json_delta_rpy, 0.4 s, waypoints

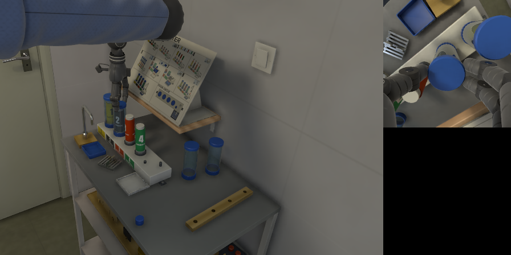R 903 -22 197, 0 0 -100, 95 33 0, 52, tips 0 -40 177, 15 33 178, -15 36 179. Base. Camera -124 -708 814, 81 28 -51, 37 -92 8

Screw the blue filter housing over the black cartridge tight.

{"arm": {"position": {"x": -1.5, "y": -6.3, "z": 21.5}, "rotation": {"roll": -0.4, "pitch": -0.1, "yaw": 2.2}, "grip": 0.46, "thumb": {"thumb_x": 0.0, "thumb_y": -8.9, "thumb_z": 0.0}, "index": {"index_x": 0.0, "index_y": 14.0, "index_z": 0.0}, "middle": {"middle_x": 0.0, "middle_y": 10.6, "middle_z": -0.1}}, "base": {"forward": -0.1, "left": 0.0, "turn_left": 0.0}}
